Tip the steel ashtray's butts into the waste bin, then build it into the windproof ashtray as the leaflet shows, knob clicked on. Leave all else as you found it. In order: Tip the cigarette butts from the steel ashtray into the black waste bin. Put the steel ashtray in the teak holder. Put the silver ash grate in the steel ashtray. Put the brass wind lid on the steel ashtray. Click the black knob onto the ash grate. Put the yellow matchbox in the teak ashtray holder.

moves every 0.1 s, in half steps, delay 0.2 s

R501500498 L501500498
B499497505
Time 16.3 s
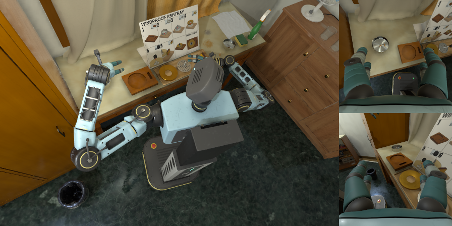C565 R567737432402519490492509599112t519434631i519566631m481566631r481434631e670737380 L455703391495575565595483527112t519566631i519434631m481434631r481566631e449693287

B496490519
B493482537
B491474552
R506498499 B490469561
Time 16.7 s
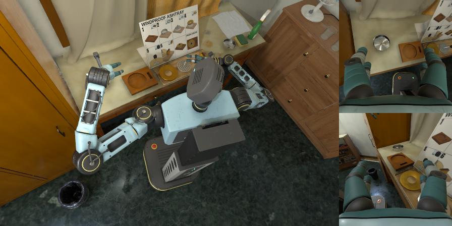C565 R565737432403519485486509599112t519434631i519566631m481566631r481434631e672737386 L455703385492576565593482532112t519566631i519434631m481434631r481566631e456693280

B490468563
L500498502 B491470559
B492476549
B494484534
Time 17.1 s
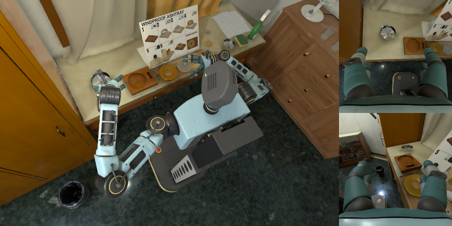C565 R561737430407519467469509595112t519434631i519566631m481566631r481434631e673737404 L462702364480575562586483549112t519566631i519434631m481434631r481566631e480693261

L496502498 B497492515
hold
hold
hold
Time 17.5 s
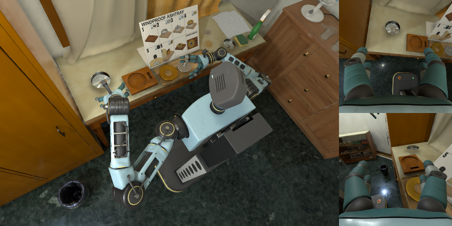C565 R560737430410519462463509592112t519434631i519566631m481566631r481434631e673737411 L465702358476575561582483554112t519566631i519434631m481434631r481566631e489693256

hold
hold
E494499
E473497
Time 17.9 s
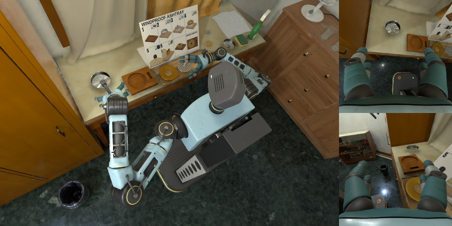C565 R559737430410519462463509592112t519434631i519566631m481566631r481434631e673737411 L464703358476576561583483554112t519566631i519434631m481434631r481566631e489693256

E441493
E407489
E380486
E365485
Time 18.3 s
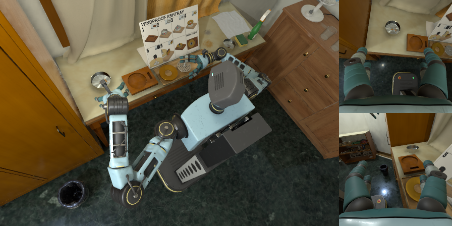C565 R559737430410519462463509592112t519434631i519566631m481566631r481434631e673737411 L464703358476576561583483554112t519566631i519434631m481434631r481566631e489693256

E363485
E377486
E404489
E440493
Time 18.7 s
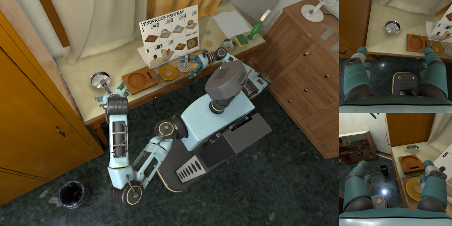C565 R559737430410519462463509592112t519434631i519566631m481566631r481434631e673737411 L464703358476576561583483554112t519566631i519434631m481434631r481566631e489693256

hold
hold
hold
hold
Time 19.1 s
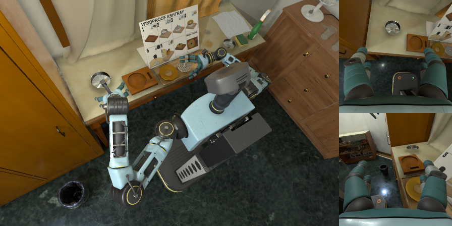C565 R559737430410519462463509592112t519434631i519566631m481566631r481434631e673737411 L464703358476576561583483554112t519566631i519434631m481434631r481566631e489693256

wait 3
L499500502500502500500
L489502509499508502500e482502512
L474504523497518505500e459512525
L459512542494528508500e435518545
L445526562489540512500e415522567
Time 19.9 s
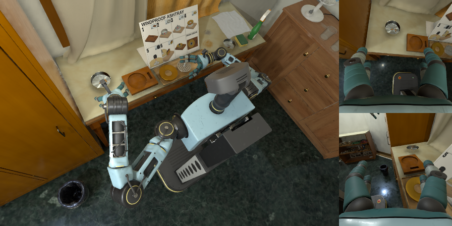C565 R559737430410519462463509592112t519434631i519566631m481566631r481434631e673737411 L463703359477576561584483552112t519566631i519434631m481434631r481566631e487694258

L437544585483548515500e400522592
L436564604476556520500e396522613
L442586623469564524500
L454606634462568530500
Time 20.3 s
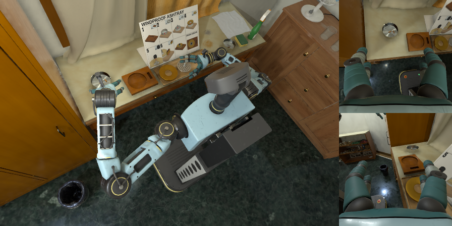C565 R559737430409519462463509592112t519434631i519566631m481566631r481434631e673737411 L454708369487579560594491532112t519566631i519434631m481434631r481566631e471697271

Re500500500 L469618637457572534500e425516665
L484622630455572537500e447510668
L494614615453570540500e466504659
L502600596456564540500e483496644
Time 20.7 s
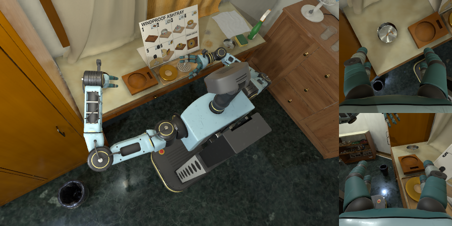C565 R559737430409519462463509592112t519434631i519566631m481566631r481434631e673737411 L447725391495589545599509493112t519566631i519434631m481434631r481566631e458701297

L505580577461554536500
L506558555470542530500
L504536537480528522500
hold
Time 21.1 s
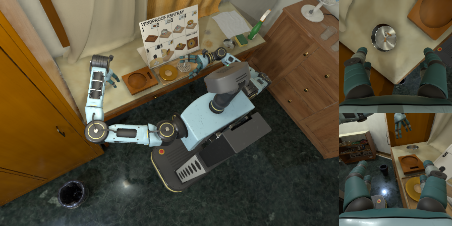C565 R559737430409519462463509592112t519434631i519566631m481566631r481434631e674737411 L446742406489596524587521456112t519566631i519434631m481434631r481566631e456700318

L501508506
hold
L501500498
hold
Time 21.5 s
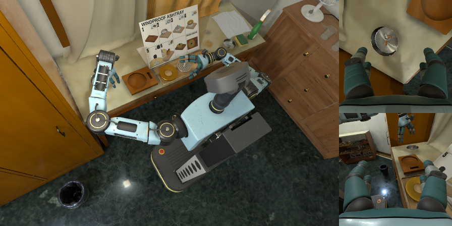C565 R559737430410519462463509592112t519434631i519566631m481566631r481434631e674737410 L446745409484597519581524446112t519566631i519434631m481434631r481566631e456700322

hold
hold
hold
L502498497
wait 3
L496524502t500495500i500505500m500505500r500495500
L493550507t500488500i500512500m500512500r500488500
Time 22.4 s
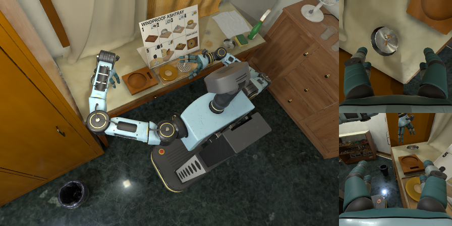C565 R559737430410519462463509592112t519434631i519566631m481566631r481434631e674737411 L446745409484597519581524446112t519566631i519434631m481434631r481566631e456700322

L489570512t500488500i500512500m500512500r500488500
L488574514t500489500i500511500m500511500r500489500
L493552510t500489500i500511500m500511500r500489500
L497528505t500489500i500511500m500511500r500489500
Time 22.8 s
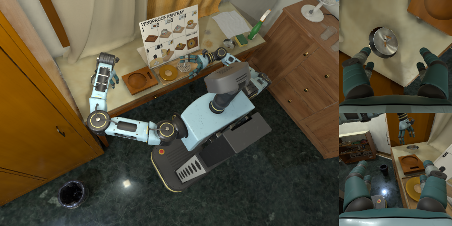C565 R559737430410519462463509592112t519434631i519566631m481566631r481434631e674737411 L445753411484597519581524447093t519554631i519445631m481445631r481555631e456704324

Lt500489500i500511500m500511500r500489500
Lt500489500i500511500m500511500r500489500
Lt500489500i500511500m500511500r500489500
Lt500488500i500511500m500511500r500489500
